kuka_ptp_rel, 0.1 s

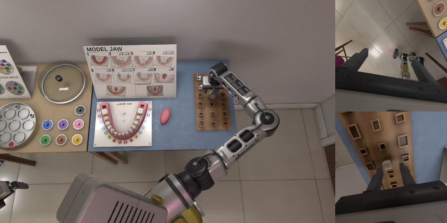R joints 51 97 -63 92 -86 78 33, 322 -558 80, 0 1 -100, 61 79 1, 42. L joints -24 125 26 97 121 -84 21, 413 375 259, 0 0 -100, 0 -100 0, 110. Torso joints 418. Base. Camera 60 -99 1207, 26 -19 -95, -61 -79 -1

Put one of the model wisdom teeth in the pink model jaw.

R: PTP_REL {A1 -0.41, A2 -0.12, A3 -0.54, A4 -0.45, A5 0.08, A6 -0.92, A7 -0.40}
